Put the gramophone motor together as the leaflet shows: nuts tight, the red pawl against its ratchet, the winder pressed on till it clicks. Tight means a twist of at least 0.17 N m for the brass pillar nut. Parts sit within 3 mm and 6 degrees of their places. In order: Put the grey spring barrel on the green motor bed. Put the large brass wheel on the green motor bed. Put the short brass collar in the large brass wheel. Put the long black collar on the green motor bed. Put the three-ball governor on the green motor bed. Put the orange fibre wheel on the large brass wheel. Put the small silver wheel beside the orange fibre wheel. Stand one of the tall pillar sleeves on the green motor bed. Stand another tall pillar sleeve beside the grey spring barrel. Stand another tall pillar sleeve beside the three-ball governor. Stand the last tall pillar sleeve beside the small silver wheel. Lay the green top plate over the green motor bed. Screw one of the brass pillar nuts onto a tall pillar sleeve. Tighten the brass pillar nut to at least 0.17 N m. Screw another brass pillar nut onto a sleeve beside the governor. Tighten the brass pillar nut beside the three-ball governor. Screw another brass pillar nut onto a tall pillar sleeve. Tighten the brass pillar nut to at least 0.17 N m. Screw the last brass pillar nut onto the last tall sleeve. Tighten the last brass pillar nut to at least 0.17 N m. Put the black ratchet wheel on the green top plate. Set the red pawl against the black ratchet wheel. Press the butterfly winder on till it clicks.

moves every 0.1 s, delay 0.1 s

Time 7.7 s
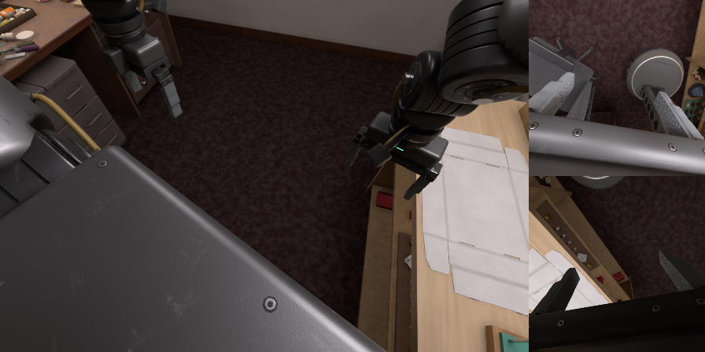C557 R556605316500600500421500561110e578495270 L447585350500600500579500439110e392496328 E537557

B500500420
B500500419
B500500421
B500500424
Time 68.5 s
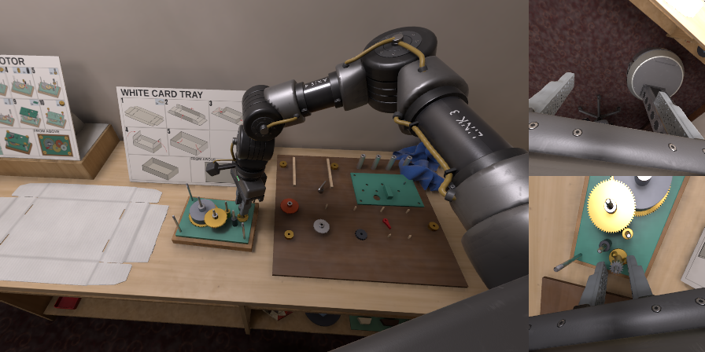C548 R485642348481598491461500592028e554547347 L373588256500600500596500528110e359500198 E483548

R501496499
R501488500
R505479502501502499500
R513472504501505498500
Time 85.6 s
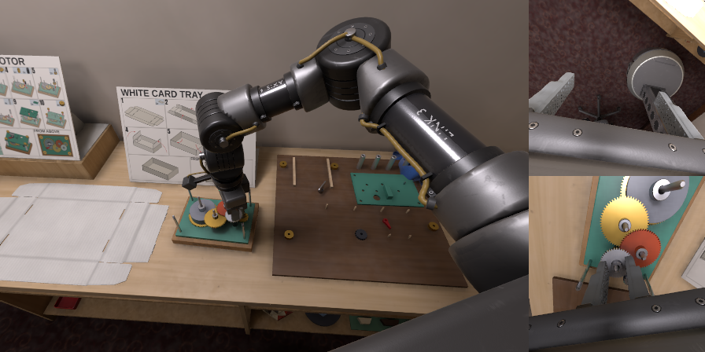C548 R481641342500600500462500592023e535544344 L373588256500600500596500528110e359500198 E483548

R501486500
R511478506500503500500
R528475516500508501500
R544477525499513502500
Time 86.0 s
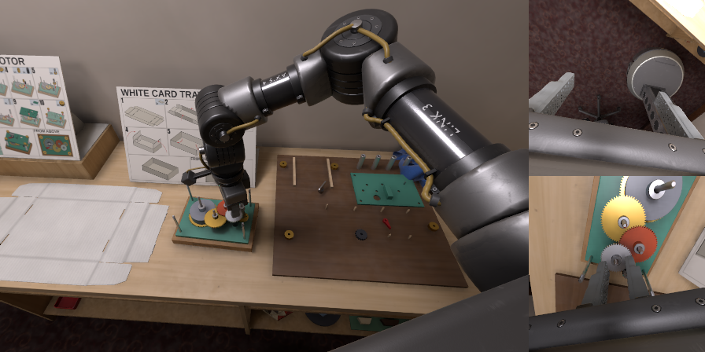C548 R484635344500600500464500593023e541538345 L373588256500600500596500528110e359500198 E483548

R552482530499515503500
R555487531499515503500
R554491531499515503500e559495500
R553493531499515503500e555495496
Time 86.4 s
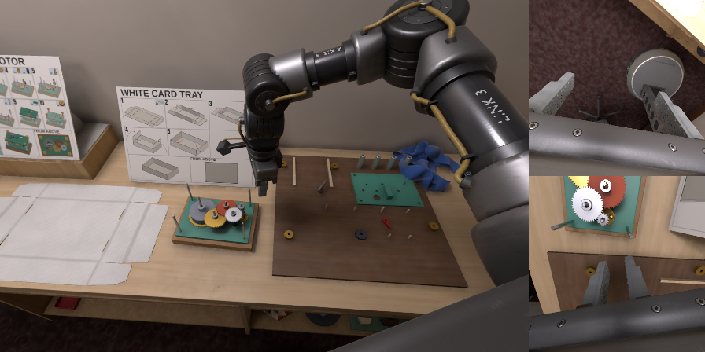C548 R504628356495600499484500599023e565535346 L372588256500600500596500528110e358500198 E483548

R554495532500516503500
R554497532500516503500
R555498532500516503500
R555500532501515503500
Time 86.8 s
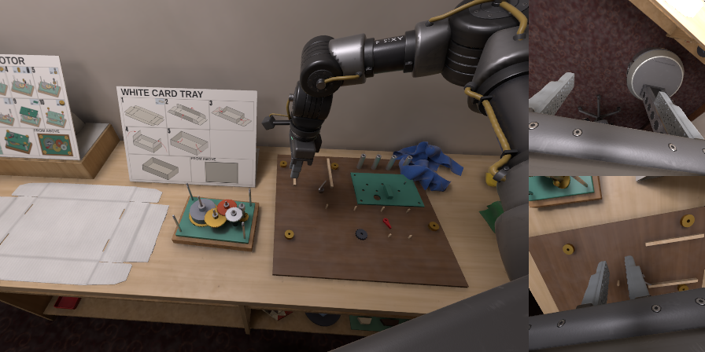C548 R527626369491600500507500600023e587535343 L373587256500600500596500528110e359500198 E483548

R554501532501516503500
R553503532501516503500
R553504532501516503500
R554506532501515502500e524506490
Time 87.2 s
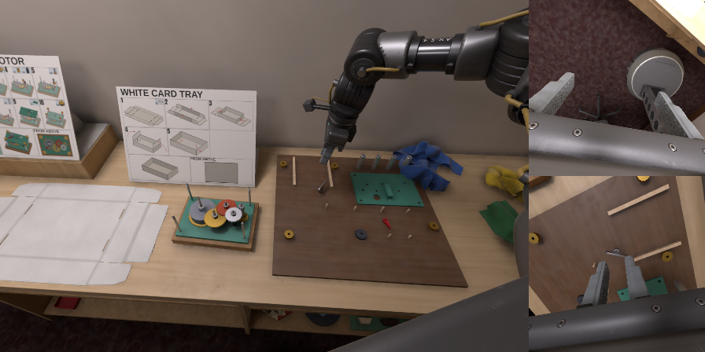C548 R549627382486599504529501596023e601539338 L373588256500600500596500528110e359500198 E483548

R554508532502515502500e518506492
R554511532502515502500
R551515531502515503500
R544518527502513502500
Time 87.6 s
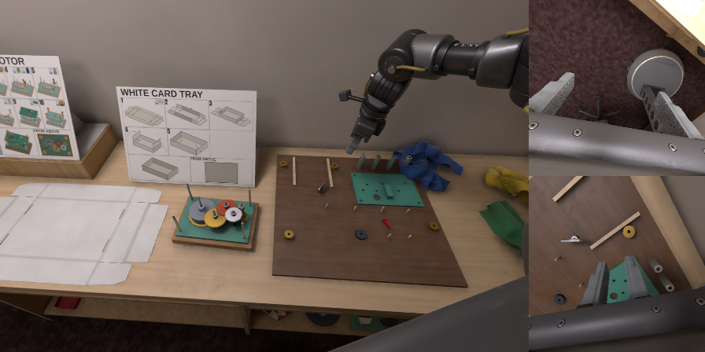C548 R571630394484598508548501587023e607543335 L373588256500600500596500528110e359500198 E483548

R534521520502510501500
R521520512501506500500
R509517505
R501511502
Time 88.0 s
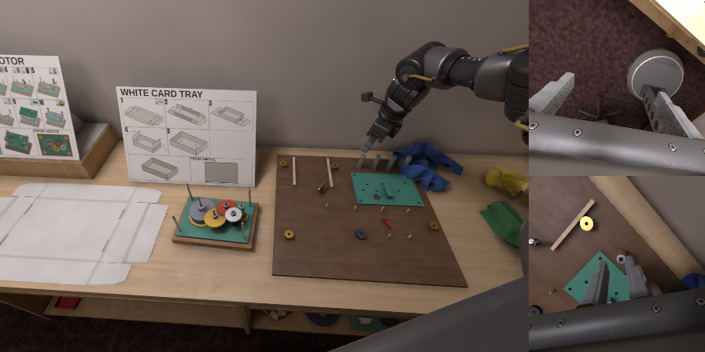C548 R583639401483598512559500581023e606548336 L373587256500600500596500528110e359500198 E483548

hold
hold
hold
R500500500
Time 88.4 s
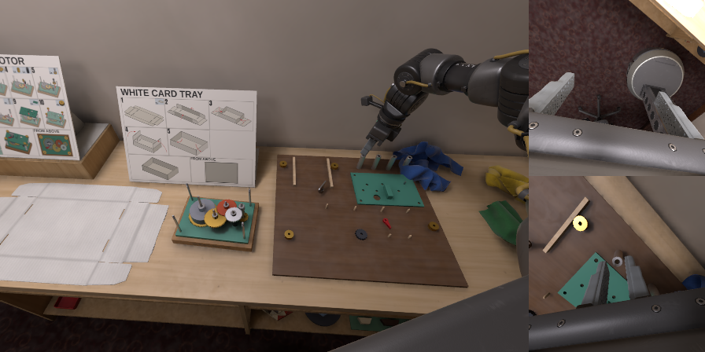C548 R583641402484598512559500581023e606549336 L373587256500600500596500528110e359500198 E483548

R500502500500500500506
R500509500500500501500
R499517499
R500518500
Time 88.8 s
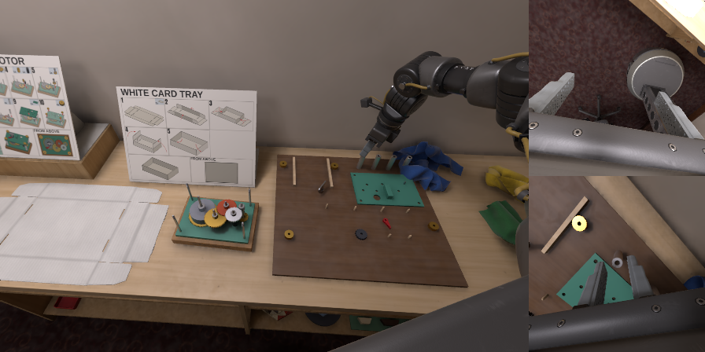C548 R583644402483598512559500581029e606551337 L373588256500600500596500528110e359500198 E483548

R500515500
R500508500
hold
hold
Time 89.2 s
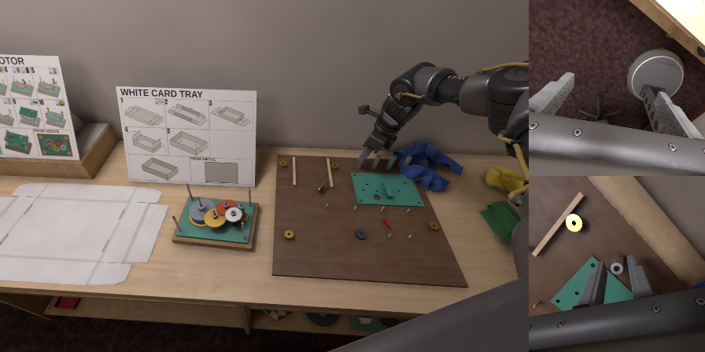C548 R583648402483598512559501581029e605554337 L373587256500600500596500528110e359500198 E483548

R500500500501500500471
hold
hold
hold
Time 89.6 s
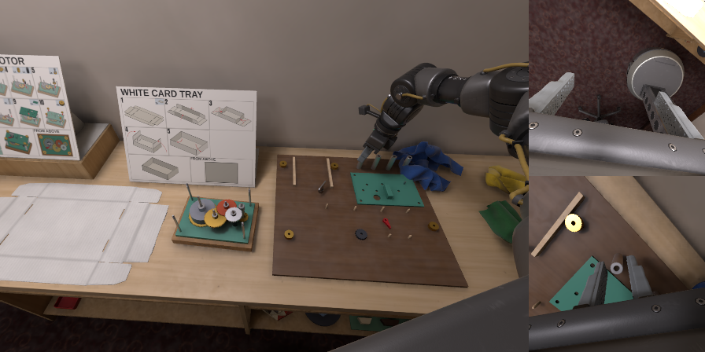C548 R583648402483598513559500581015e605554337 L373587256500600500596500528110e359500198 E483548

hold
hold
R500498500
R500492500
R500484500
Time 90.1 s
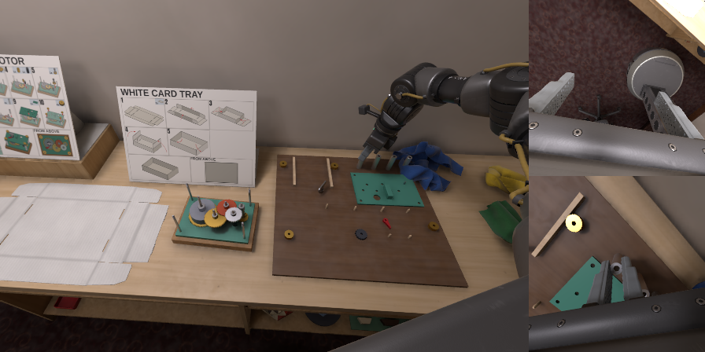C548 R583647402483598513559500581014e606553336 L373587256500600500596500528110e359500198 E483548

R500478499
R498475498
R489475494
R477477489
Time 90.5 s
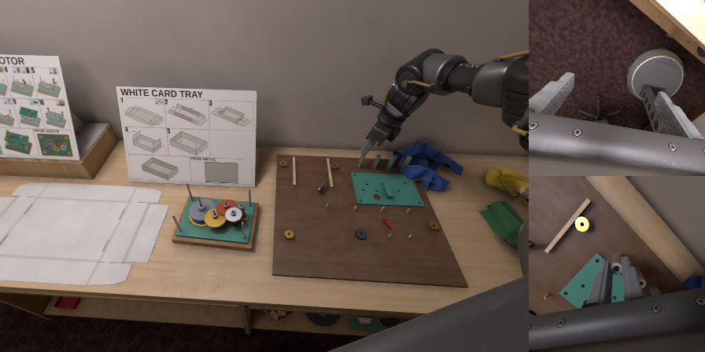C548 R582638401483598513559500581014e608548335 L373587256500600500596500528110e359500198 E483548

R462479483
R451482477499499500500
R445483474499498500500e490486504
R444486473
